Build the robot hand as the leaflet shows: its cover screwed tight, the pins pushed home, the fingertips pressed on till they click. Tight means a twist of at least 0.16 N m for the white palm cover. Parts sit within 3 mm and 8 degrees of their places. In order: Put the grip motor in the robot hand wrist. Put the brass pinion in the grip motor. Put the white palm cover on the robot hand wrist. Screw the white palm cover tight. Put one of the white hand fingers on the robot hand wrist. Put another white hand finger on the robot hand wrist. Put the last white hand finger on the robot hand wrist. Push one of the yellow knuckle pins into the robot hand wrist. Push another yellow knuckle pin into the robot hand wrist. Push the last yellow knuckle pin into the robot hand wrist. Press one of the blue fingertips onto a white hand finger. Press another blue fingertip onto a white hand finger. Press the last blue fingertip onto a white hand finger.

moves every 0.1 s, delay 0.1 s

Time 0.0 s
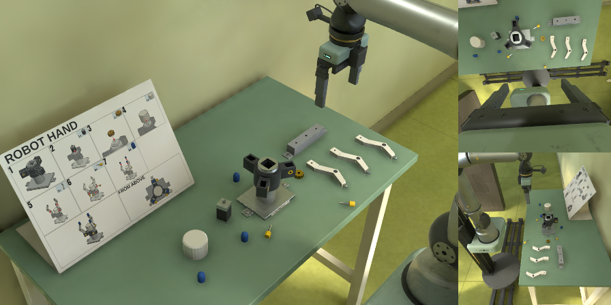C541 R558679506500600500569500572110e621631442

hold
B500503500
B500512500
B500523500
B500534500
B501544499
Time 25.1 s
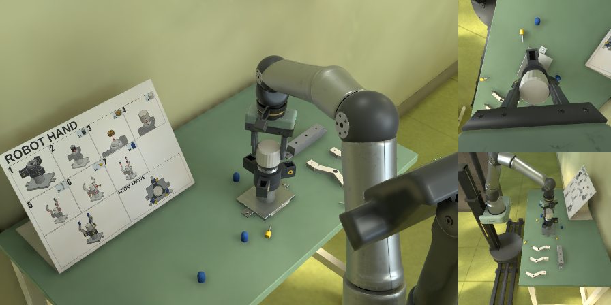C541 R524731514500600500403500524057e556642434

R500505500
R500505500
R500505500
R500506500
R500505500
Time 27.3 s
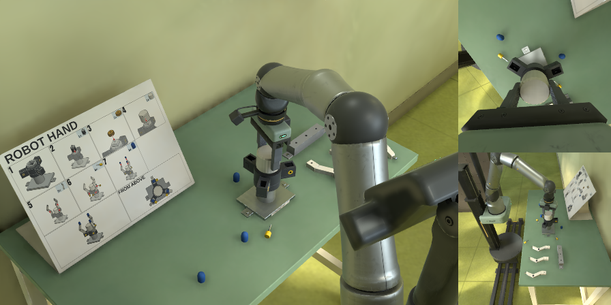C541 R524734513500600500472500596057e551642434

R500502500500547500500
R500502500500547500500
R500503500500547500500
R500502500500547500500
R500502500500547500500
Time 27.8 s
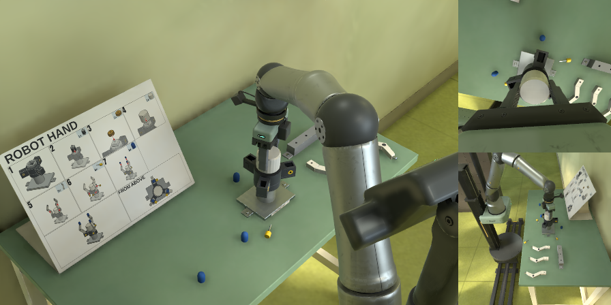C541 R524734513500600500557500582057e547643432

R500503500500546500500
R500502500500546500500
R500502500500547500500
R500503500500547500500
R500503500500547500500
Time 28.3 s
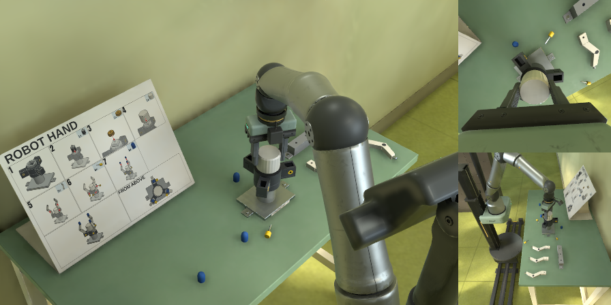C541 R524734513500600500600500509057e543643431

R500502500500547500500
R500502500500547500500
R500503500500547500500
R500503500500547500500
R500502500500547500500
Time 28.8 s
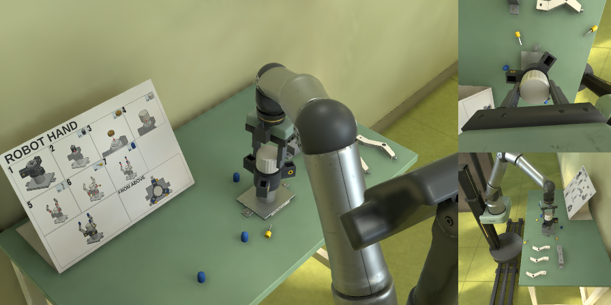C541 R524734513500600500570500429057e538644430

R500502500500547500500
R500503500500547500500
R500502500500547500500
R500502500500547500500
R500503500500547500500
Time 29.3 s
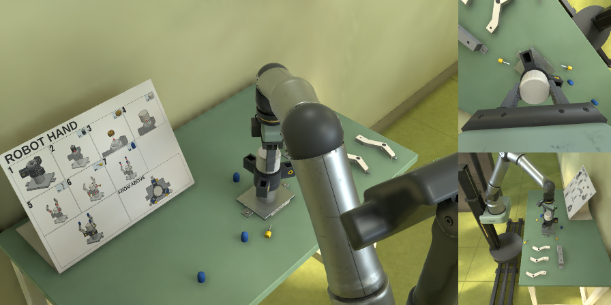C541 R524734513500600500489500401057e532645429

R500502500500541500500
R500502500500533500500
R500502500500521500500
hold
R500502500500502500500
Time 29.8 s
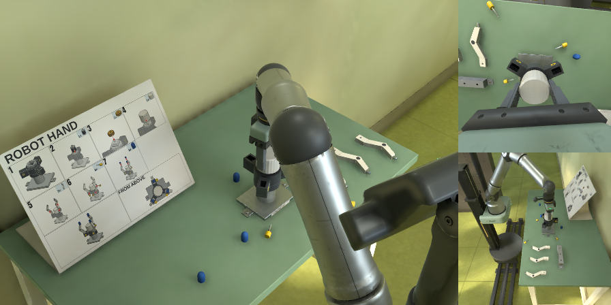C541 R524734513500600500443500418057e529646428

hold
R500500500500500500500
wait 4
R500500500500500500510
hold
hold
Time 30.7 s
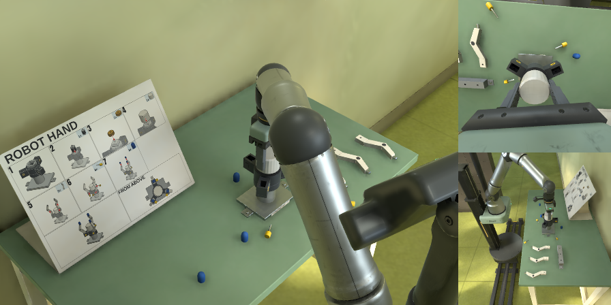C541 R524735513500600500442500418067e529646428

hold
R500501500500494500500
R500502500500483500500
R500502500500470500500
R500501500500458500500
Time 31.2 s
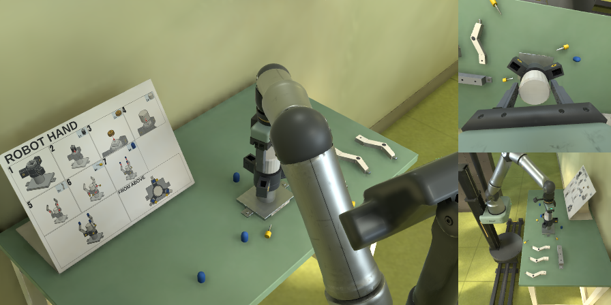C541 R524735513500600500458500409067e531646428

R500500500499451500500
R500500501499449500500
R500500501500449500500
R500500500500449500500
R500500499500449500500
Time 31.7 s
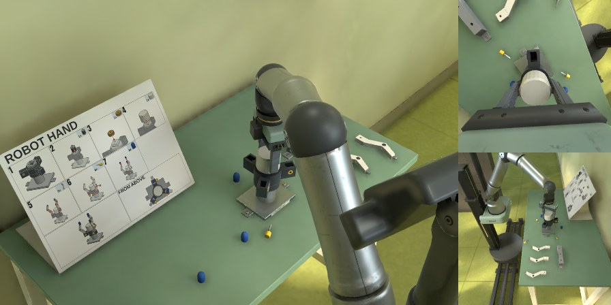C541 R524735514500600500548500412067e537644430

R500500500500449501500
R501500500500449501500
R500500500500449500500
R500500500500449500500
R500500500500449500500
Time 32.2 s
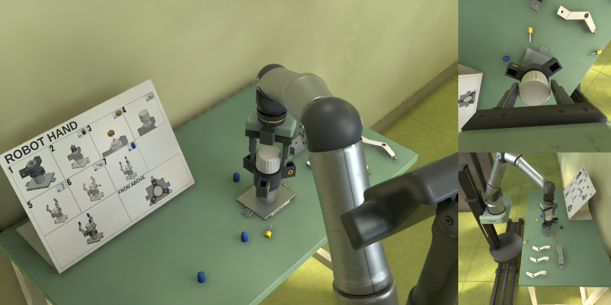C541 R524735513500600500600500491067e543643431

R500500500500449500500
R500500500500449500500
R500500500500449500500
R500500500500449500500
R500500500500449500500
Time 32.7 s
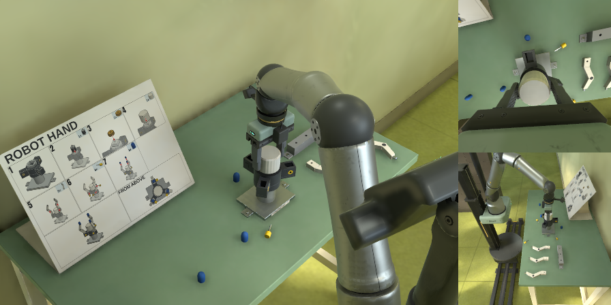C541 R524735513500600500563500578067e547643433

R500500500500449500500
R500500500500449500500
R500500500500449500500
R500500500500449500500
R500500500500449500500
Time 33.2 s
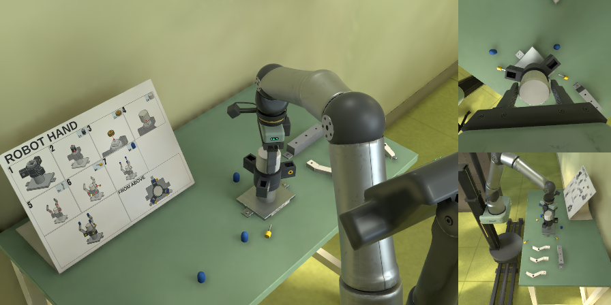C541 R524735513500600500470500596067e552643434

R500500500500454500500
R500500500500464500500
R500500500500476500500
R500500500500486500500
R500500500500493500500
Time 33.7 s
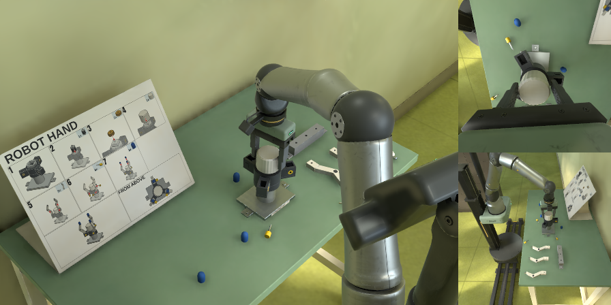C541 R524735514500600500417500556067e555643435

hold
hold
R500500500500500500477
hold
hold
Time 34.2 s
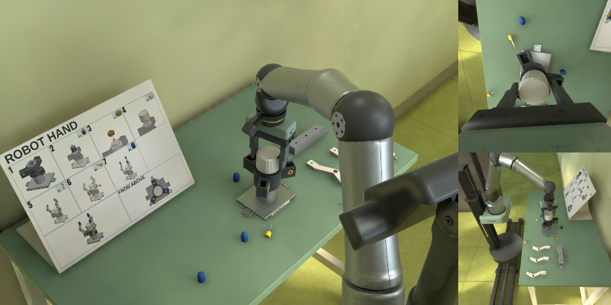C541 R524735513500600500415500552057e555643435

hold
R500500500500502500500
R500500500500512500500
R500500500500524500500
R500500500500537500500
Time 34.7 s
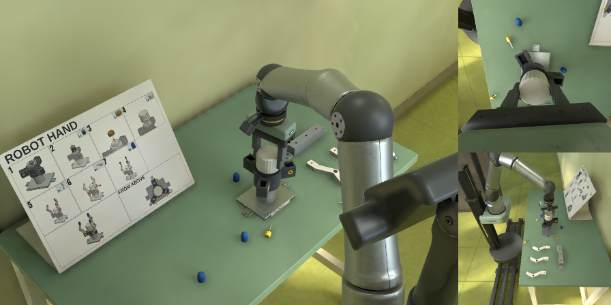C541 R524735513500600500426500567057e554643435

R500500500500547500500
R500500500500551500500
R500500500500551500500
R500500500500551500500
R500500500500552500500
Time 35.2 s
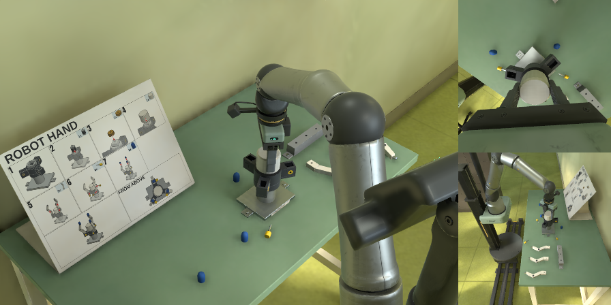C541 R524735513500600500510500599057e550643434

R500500501500552500500
R500500501500551500500
R500500501500552500500
R500500501500552500500
R500500501500552499500
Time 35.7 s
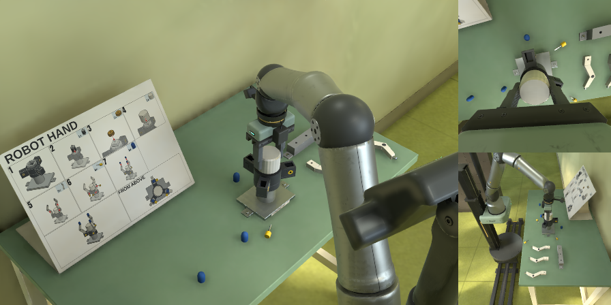C541 R524735513500600500589500546057e545643432

R500500501500552499500
R500500501500551499500
R500500501500551499500
R500500501500552499500
R500500501500552499500
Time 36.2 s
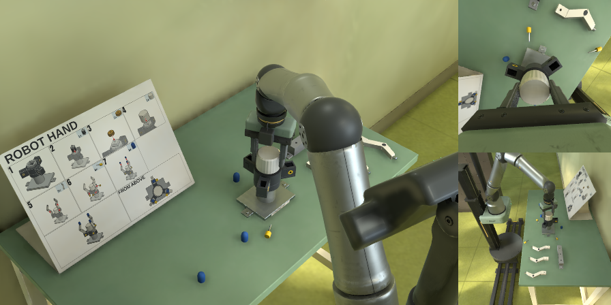C541 R524735513500600500587500450057e540643431

R501500501500551499500
R501500501500552499500
R501500501500552500500
R501500501499552500500
R501500500499552500500
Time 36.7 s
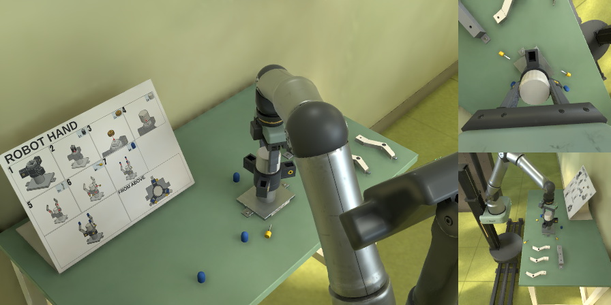C541 R524735513500600500506500400057e534645429

R501500500499552500500
R501500500499551500500
R501500500499550500500
R501500500499542500500
R501500500499530500500
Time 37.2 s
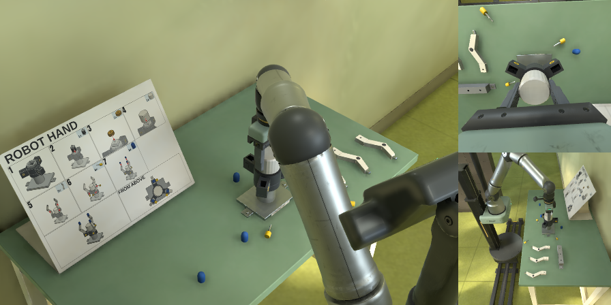C541 R524735514500600500424500435057e527647428

R500500500499516500500
hold
hold
R500500500499500500510
hold
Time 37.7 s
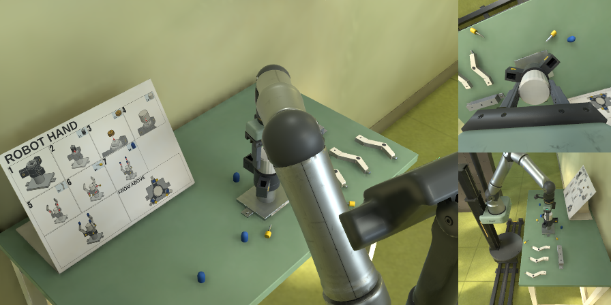C541 R524735514500600500415500447067e526647428

hold
hold
R500500500500498500500
R500500500500488500500
R500500499500476500500
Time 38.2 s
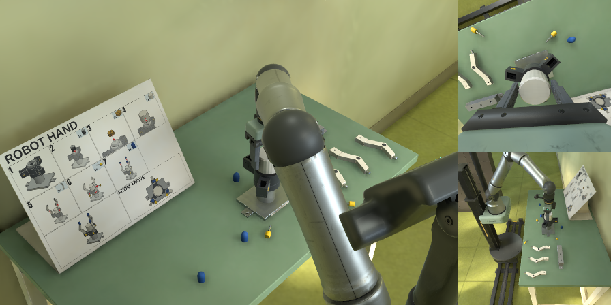C541 R524735514500600500420500440067e527647428

R500500500500463500500
R501500500500454500500
R500500500500450500500
R500500500500449501500
R500500500500450501500
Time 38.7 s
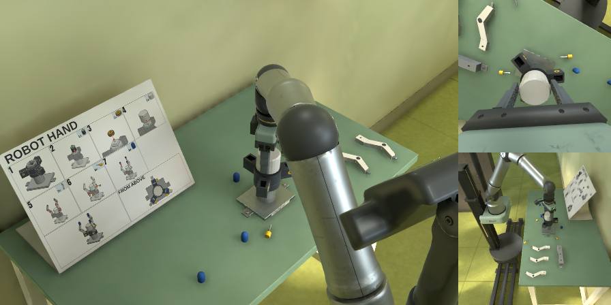C541 R524735513500600500492500400067e533645429

R500500500500450500500
R499500500500449500500
R500500500500449500500
R501500500500449500500
R500500500500450500500
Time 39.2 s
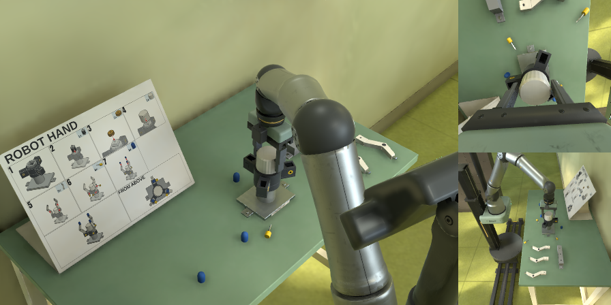C541 R524735513500600500578500437067e539644431

R500500500500450500500
R500499500500449500500
R500500500499449500500
R500500500499450500500
R500500500500450500500
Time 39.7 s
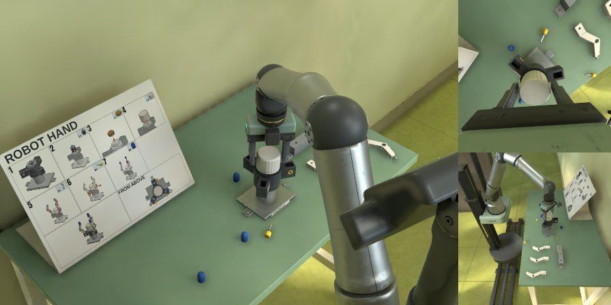C541 R524735514500600499596500529067e544643432

R500500500500449500500
R500501500500449500500
R500500500500449501500
R500500500500449500500
R500500500500450500500
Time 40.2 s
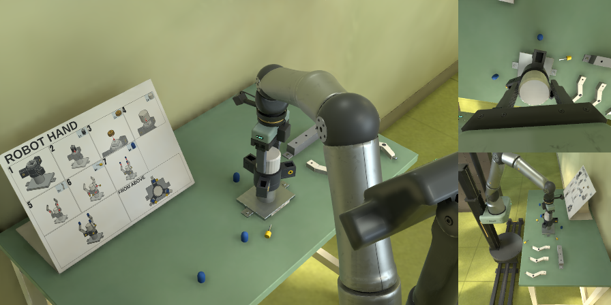C541 R524735513500600500530500595067e549643434

R500500500500449500500
R501500500500449500500
R500500500500450500500
R500500500500451500500
R500500500500459500500
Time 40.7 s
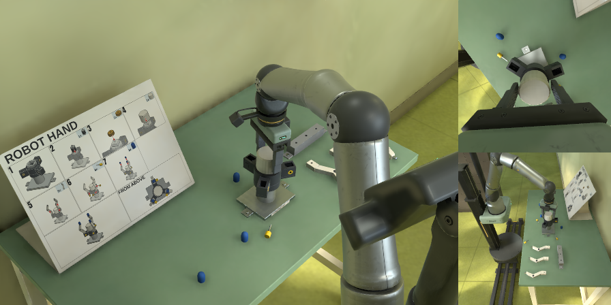C541 R524735514500600500439500579067e554643435

R500500500500470500500
R500500500500481501500
R500500500500490501500
R500500500500496500500
hold
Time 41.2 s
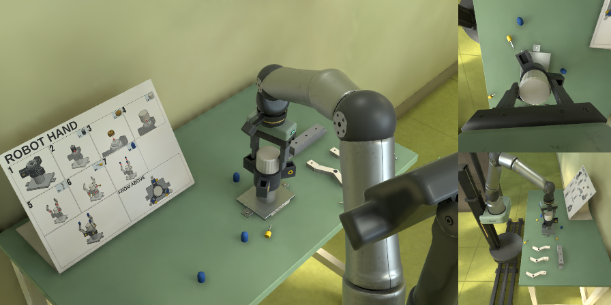C541 R524735513500600500416500555067e555643436

hold
R500500500500500500477
hold
hold
hold
R500500500500502500500
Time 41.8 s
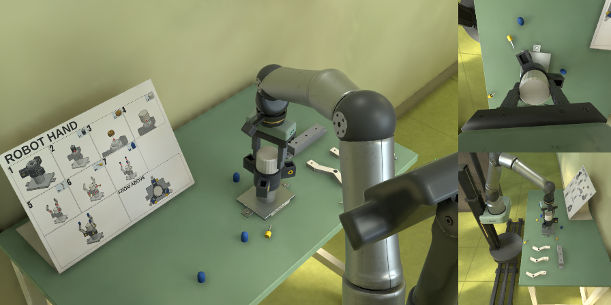C541 R524735513500600500416500554057e555643436

R500500500500512500500
R500500500500524500500
R500500500500537500500
R500500500500547500500
R500500500500551500500
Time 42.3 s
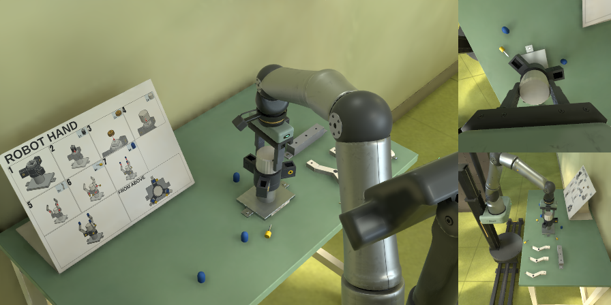C541 R524735513500600500456500590057e553643435

R500500500500551500500
R500500500500551500500
R500500500500552500500
R500500501500552500500
R500500501500551500500
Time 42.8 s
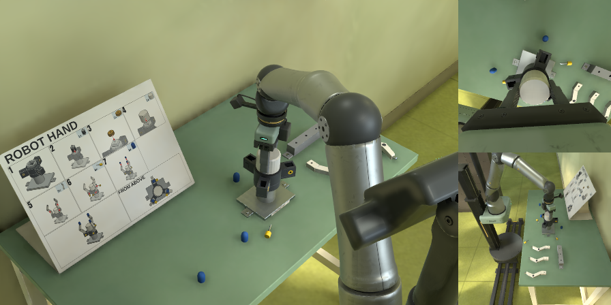C541 R524735513500600500551500586057e548643433

R500500501500552500500
R500500501500552500500
R500500501500552500500
R500500501500551500500
R500500501500551500500
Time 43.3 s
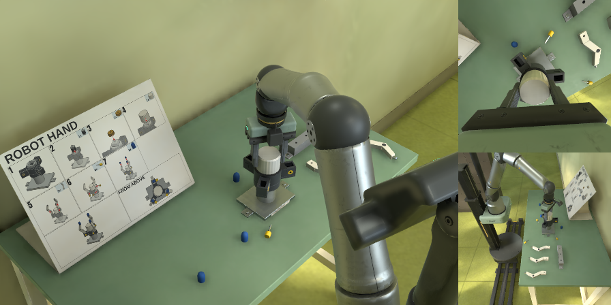C541 R524736513500600500600500505057e543643432

R500500501500552500500
R500500501500552500500
R500500501500552500500
R500500501500551500500
R500500501500552500500
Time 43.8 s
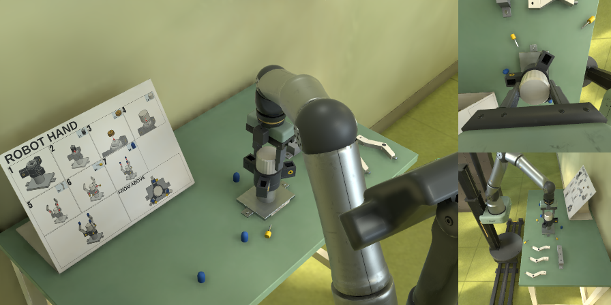C541 R524736513500600500559500419057e538644430

R501500501500552500500e485504498
R501500501500552500500
R501500500500552500500
R501500500500552500500
R501500500500551500500
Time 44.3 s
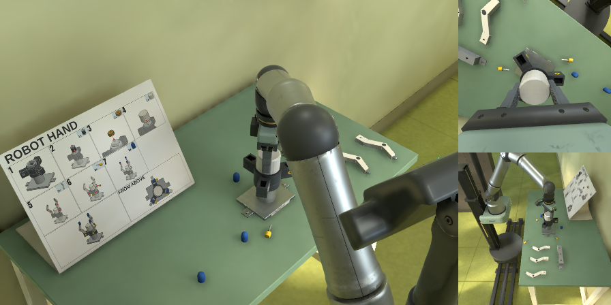C541 R524736513500600500465500406057e530646429

R501500500500549500500
R500500500500541500500
R500500500500531500500
R500500500500517500500
hold
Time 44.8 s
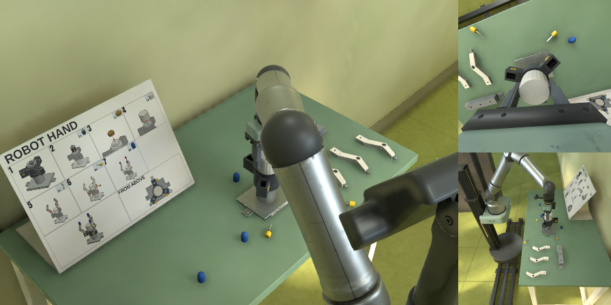C541 R524736513500600500414500448057e525648428

hold
R500500500500500500510
hold
hold
hold
R500500500500498500500
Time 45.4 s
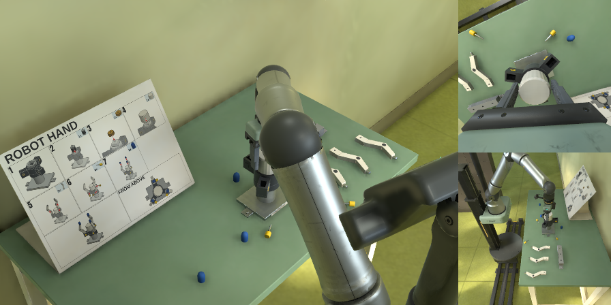C541 R524736514500600500414500449067e525648428

R500500500500488500500
R500500500500476500500
R501500500500463500500
R500500500500452500500
R500500500500447500500
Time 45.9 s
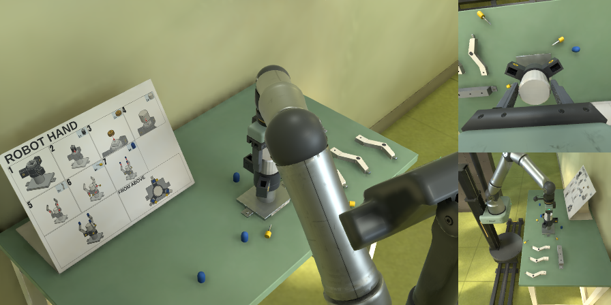C541 R524736514500600500445500417067e530646429

R500500500499446500500
R500500500499447500500
R500500500500447500500
R500500500500447501500
R500500500500446501500
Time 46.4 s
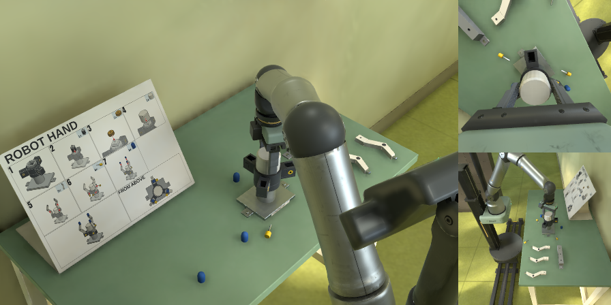C541 R524736513500600500542500409067e537644430

R500500500500446500500
R500499499500447500500
R500500500500447500500
R501500500500447500500
R500500500500447500500
